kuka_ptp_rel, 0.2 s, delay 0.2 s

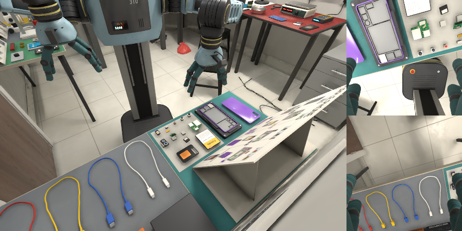R joints 122 46 -102 98 -67 98 141, 463 -199 1046, 0 0 -100, 0 100 0, 112, tips 19 -66 131, 19 66 131, -19 66 131, -19 -66 131. L joints 85 42 -74 89 -94 103 -44, 520 202 943, 0 0 -100, 0 -100 0, 112, tips 19 66 131, 19 -66 131, -19 -66 131, -19 66 131. Torso joints 622. Base. Camera 976 -47 1297, -68 19 -71, 29 96 -3

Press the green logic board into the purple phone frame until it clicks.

R: PTP_REL {A1 0.05, A2 -0.02, A3 0.02, A4 0.08, A5 0.02, A6 0.01, A7 0.11}
L: PTP_REL {A1 -0.01, A2 0.12, A3 0.03, A4 0.14, A5 0.03, A6 -0.01, A7 0.02}
SET_base({forward 35.0, left -43.5, turn_left 4.03})
